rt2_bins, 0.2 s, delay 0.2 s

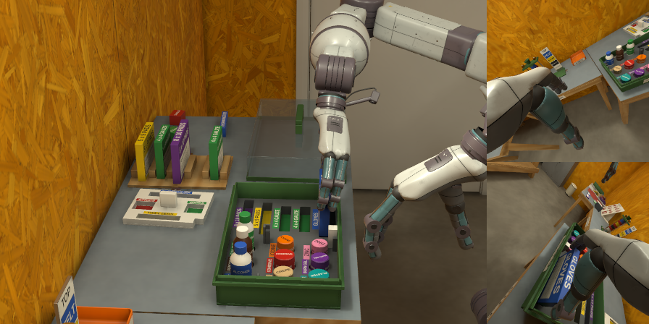R 612 5 110, 18 -1 -98, 9 100 0, 119, tips 21 -26 144, 30 139 148, 6 139 150. L 544 500 273, 0 0 -100, -100 0 0, 119, tips 21 14 152, 30 -130 154, 6 -130 154. Base. Camera 848 1505 913, -3 -90 -44, -100 5 -2

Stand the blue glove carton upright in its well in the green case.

0 128 128 127 128 128 128 0 128 128 128 128 128 128 128 128 128 128 128 128 128 128 128 0 128 128 128 128 128 128 128 128 128 128 128 128
